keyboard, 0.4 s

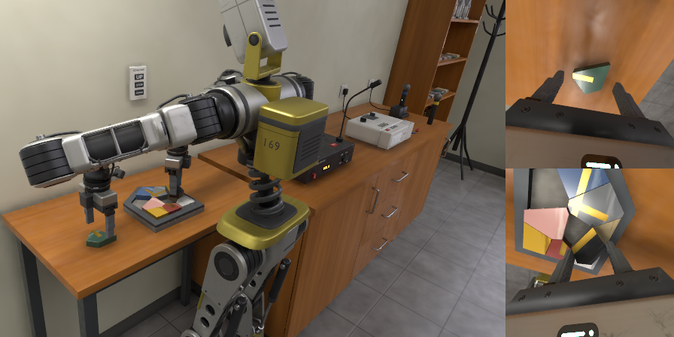R -188 624 1167, 0 100 0, 8 0 100, 57. L -360 653 944, 0 100 -1, 79 0 -62, 87. Base. Camera 1502, 5 41 91, 99 -11 0

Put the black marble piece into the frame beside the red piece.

R> a16 f5 s13 q16 x10
